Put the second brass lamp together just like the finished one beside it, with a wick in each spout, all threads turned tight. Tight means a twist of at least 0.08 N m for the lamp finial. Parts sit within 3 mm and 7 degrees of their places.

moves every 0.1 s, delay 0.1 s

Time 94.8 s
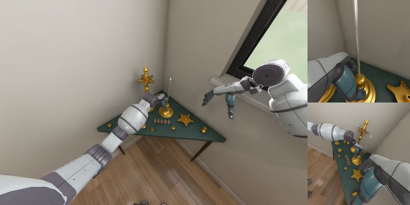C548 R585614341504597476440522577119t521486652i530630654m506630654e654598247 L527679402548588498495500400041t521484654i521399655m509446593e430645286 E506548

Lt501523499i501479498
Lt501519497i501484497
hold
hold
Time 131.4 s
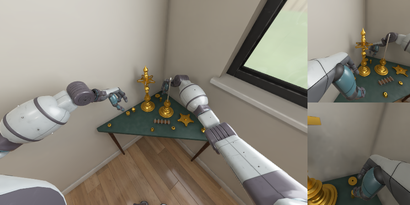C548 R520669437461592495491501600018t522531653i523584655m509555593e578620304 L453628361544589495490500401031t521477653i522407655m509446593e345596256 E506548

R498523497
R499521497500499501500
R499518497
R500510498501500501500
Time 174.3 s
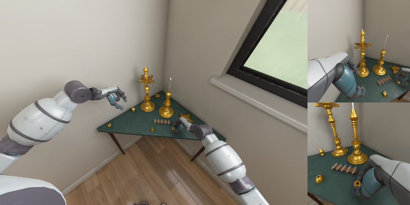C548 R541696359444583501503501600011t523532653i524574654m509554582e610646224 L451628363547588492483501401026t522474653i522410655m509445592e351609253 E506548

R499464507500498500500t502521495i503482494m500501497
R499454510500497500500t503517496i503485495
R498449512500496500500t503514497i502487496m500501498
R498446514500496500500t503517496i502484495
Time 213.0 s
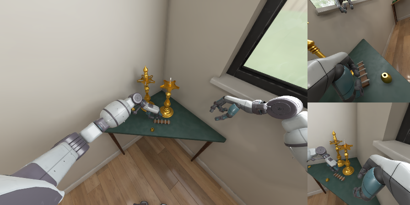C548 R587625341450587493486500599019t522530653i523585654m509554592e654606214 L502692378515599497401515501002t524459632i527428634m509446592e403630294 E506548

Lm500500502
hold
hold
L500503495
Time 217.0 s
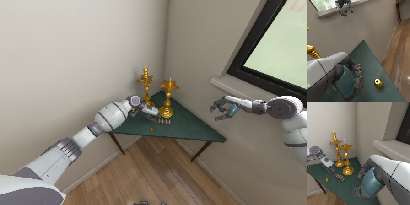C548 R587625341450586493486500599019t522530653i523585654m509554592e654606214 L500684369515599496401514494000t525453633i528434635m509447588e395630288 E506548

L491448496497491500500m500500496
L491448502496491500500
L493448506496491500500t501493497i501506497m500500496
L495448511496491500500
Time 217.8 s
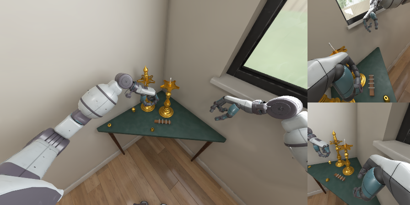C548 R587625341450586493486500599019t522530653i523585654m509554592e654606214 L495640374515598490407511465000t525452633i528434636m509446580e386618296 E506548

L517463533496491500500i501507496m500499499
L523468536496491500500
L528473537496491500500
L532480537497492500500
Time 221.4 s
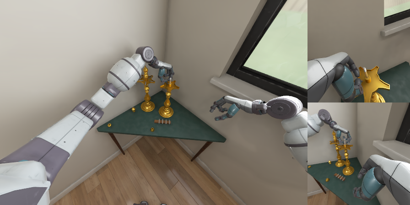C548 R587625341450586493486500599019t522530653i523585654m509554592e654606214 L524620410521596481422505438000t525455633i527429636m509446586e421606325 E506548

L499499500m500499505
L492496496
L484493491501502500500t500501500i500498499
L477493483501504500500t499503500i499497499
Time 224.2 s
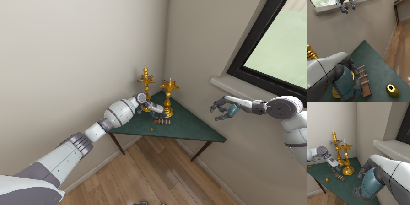C548 R587625341450587493486500599019t522530653i523585654m509554592e654606214 L510690376515599495401515500002t524458633i527425635m509446593e407631295 E506548

L501504500
hold
hold
hold
L499504495
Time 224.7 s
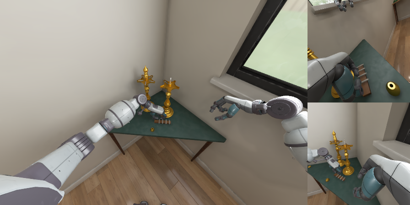C548 R587625341450586493486500599019t522530653i523585654m509554592e654606214 L511692377515599497401515500002t524458633i527425635m509446593e409632295 E506548

L499509490
L499514488
L500515490
L500513495
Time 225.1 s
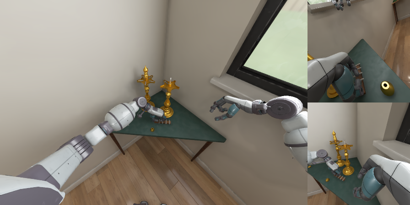C548 R587625341450586493486500599019t522530653i523585654m509554592e654606214 L511696373515599497401515500002t524458633i527425635m509446593e408634293 E506548

L500510498
L500505500
Lt500501501
Lt500499501i500501500
Lt500496501i501504500
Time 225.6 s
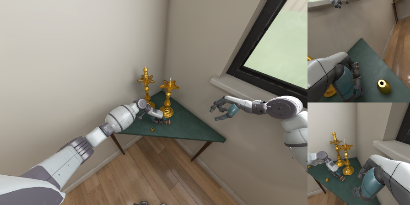C548 R587625341450586493486500599019t522530653i523585654m509554592e654606214 L511699372515599497401515500001t524457632i527425635m509446593e409635292 E506548

hold
Li501504500
Lt500498501i500504500
Lt500498501i500504500
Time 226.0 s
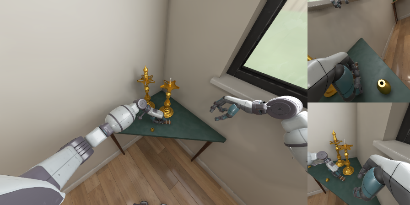C548 R587625341450586493486500599019t522530653i523585654m509554592e654606214 L511699372515599497401515500000t524453632i528430635m509446593e408635291 E506548

Lt500498501i500504500
Lt500502501i500501500
Lt500499499i500503498m500500498
Lt501497498i501505497m500501496
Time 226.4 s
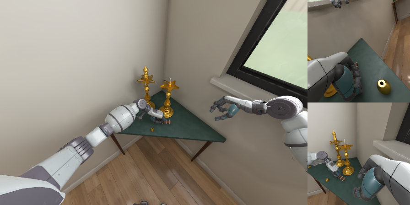C548 R587625341450586493486500599019t522530653i523585654m509554592e654606214 L511699372515599497401515500000t524452633i527432636m509446593e408635292 E506548

Lt501495498i501505497
L499497500500499500500t501494498i501506497m500500496
L499490499499497500500m500500496
L498478498499493500500m500500496
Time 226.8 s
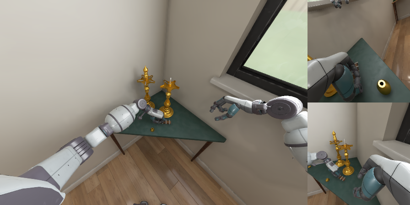C548 R587625341450586493486500599019t522530653i523585654m509554592e654606214 L510698372515599497401515499000t524452632i527433635m509446588e408635291 E506548

L497468496498489500500m500500496
L495461494497486500500
L494457493497484500500m500500496
L494457493497482500500
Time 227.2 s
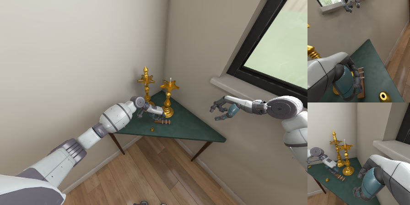C548 R587624341450586493486500599019t522530653i523585654m509554592e654606214 L509684370515599496403514481000t524452633i527433635m509446584e401633288 E506548

L496459493496482500500m500500496
L496460496496482499500
L497461497496483499500
L497463498496483499500m500498499
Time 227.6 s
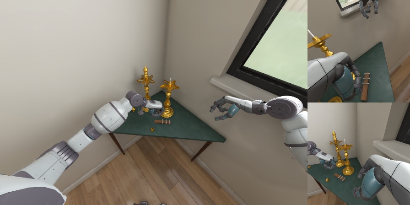C548 R587625341450586493486500599019t522530653i523585654m509554592e654606214 L507666368517598495412513455000t524452633i527433635m509446580e394632284 E506548

L498464499497482499500
L498465501497482499500
L499466502497482499500
L500467504497482499500
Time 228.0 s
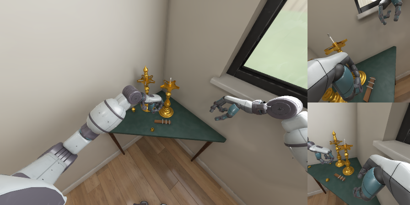C548 R587625341450586493486500599019t522530653i523585654m509554592e654606214 L506650368520598495427511432000t524452633i527433635m509444579e393632283 E506548

L501470506497483499500
L502471508497483499500
L503471509498482498500
L503473511498482498500
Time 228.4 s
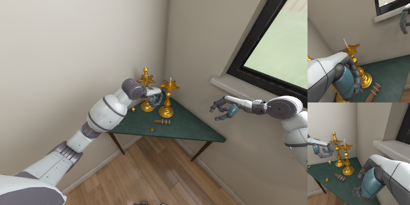C548 R587625341450586493486500599019t522530653i523585654m509554592e654606214 L507636371524597496448509415000t524452633i527433635m509444579e398634285 E506548

L505475512498482498500
L506477514498482499500
L507478516499483499500
L508480518499483498500
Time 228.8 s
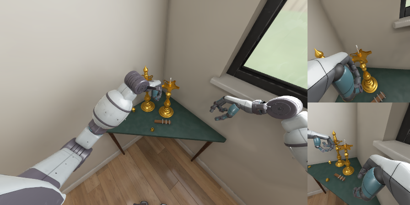C548 R587625341450587493486500599019t522530653i523585654m509554592e654606214 L509625376528596500473508404000t524452633i527433635m509444579e407635290 E506548

L509483520499482498500
L510486522499482498500
L512488524499482498500
L514491526499482498500
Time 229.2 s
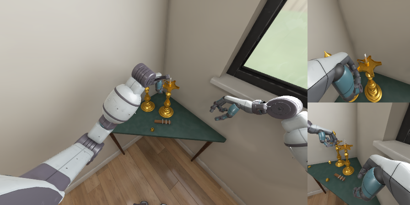C548 R587625341450587493486500599019t522530653i523585654m509554592e654606214 L512618386531595506500506400000t524452633i527433635m509444579e420635296 E506548

L514496527500482499500
L514501526500483499500e527494512
L513505523500485498500e516492513
L509508515501489499500e505493510
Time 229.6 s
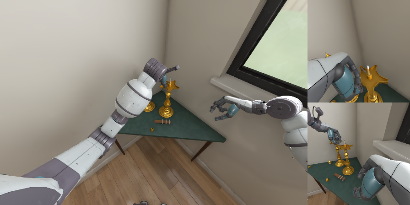C548 R587625341450587493486500599019t522530653i523585654m509554592e653606214 L518617397532594513526504404000t524452633i527433635m509444579e433633303 E506548

L504511508501493500500e499496505
L502505504e498498502
L500502501500499500500e499499500
hold
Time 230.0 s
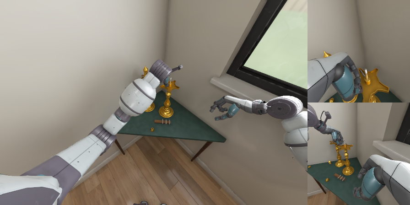C548 R587624341450587493486500599019t522530653i523585654m509554592e654606214 L520619401531594517535505406000t524452633i527433635m509444579e435631306 E506548

hold
hold
L501506500
L502510499
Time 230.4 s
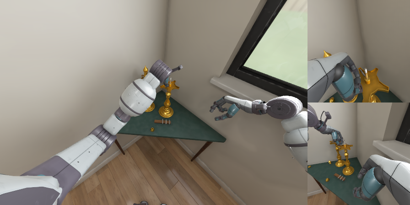C548 R587625341450586493486500599019t522530653i523585654m509554592e654606214 L520620401531594516535505406000t524452633i527433635m509444579e435631306 E506548

L502510498
L500506499
L498503500
L496501500t500496498i501505498
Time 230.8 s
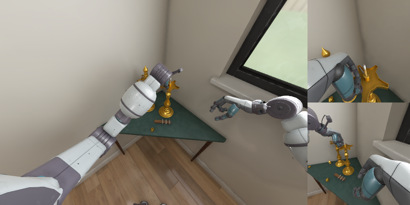C548 R587625341450586493486500599019t522530653i523585654m509554592e654606214 L520623400531594516535505406000t524452633i527433635m509444579e435632304 E506548

L497500499t500499499i500502499
Lt500501500i500499500
hold
Lt500501500i500498500
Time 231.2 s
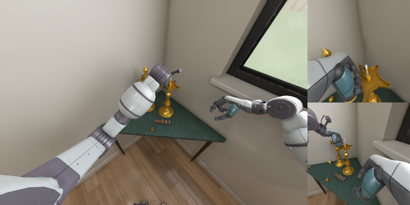C548 R587625341450586493486500599019t522530653i523585654m509554592e654606214 L519624400531594516535505406000t524452633i527432635m509444579e434633303 E506548

Lt500502500
Lt500502500i500498500
Lt500502500
L500499500t500502500
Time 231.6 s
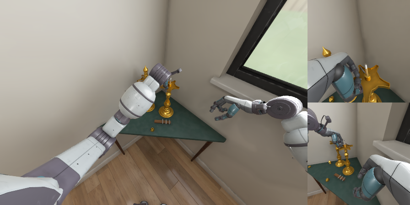C548 R587625341450586493486500599019t522530653i523585654m509554592e654606214 L519624400531594516535505406000t525454632i528430635m509444579e434633303 E506548

L500493500
L500488500
L500490500i500499500m500501503
Lt500499501m500500507
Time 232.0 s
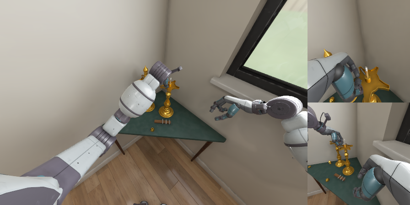C548 R587625341450586493486500599019t522530653i523585654m509554592e654606214 L519620400531594517535505406000t525455632i527430635m509444579e434632304 E506548

Lm500500507
Lm500500507
Lm500501506
Rt500496502i499506502 Lt499500500m500501506
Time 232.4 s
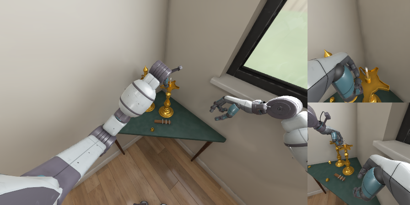C548 R587625341450586493486500599019t522530653i523585654m509554592e654606214 L519620400531594516535505406000t525454633i527429635m509445587e435632305 E506548

Rt500482503i499516502
Rt500470502i499533501
Rt501466498i500533498
Rt500473496i500524497
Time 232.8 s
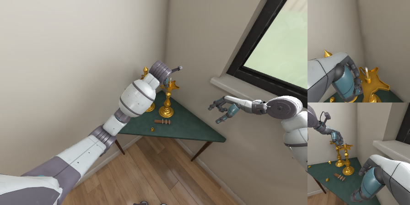C548 R587625341450586493486500599054t521508656i521611657m509554593e654606214 L519620400531594516535505406000t524454633i527429635m509445592e435632305 E506548

Rt500484496i500513496
Ri500506498 Lm500500501
Rt500497499
hold
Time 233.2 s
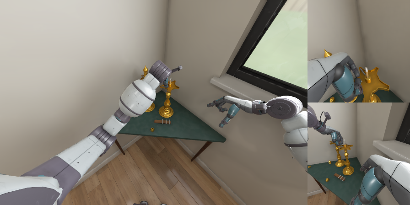C548 R587625341450586493486500599083t521487652i522626654m509554593e654606214 L519620400531594516535505406000t524454633i527429635m509446593e435632305 E506548

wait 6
R499500500t500503501i500499500 L498499499
R494502499501497499500t500509502i500496501 L492496496500501500500
R488505499501494497500t500512501i500493500 L483493492500502500500
R479511502502491496500t500513501i500493500 L469492485500505499500e468502491
